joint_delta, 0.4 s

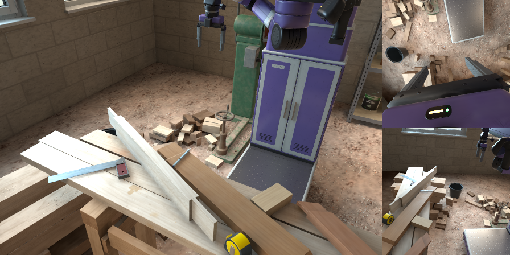R joints 142 101 -66 126 113 -102 -11, 355 -355 352, 0 0 -100, 0 100 0, 110. Torso joints 381. Camera 1633 261 781, -73 -41 -54, -50 87 1

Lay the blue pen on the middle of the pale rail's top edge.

R428514471516495536580435
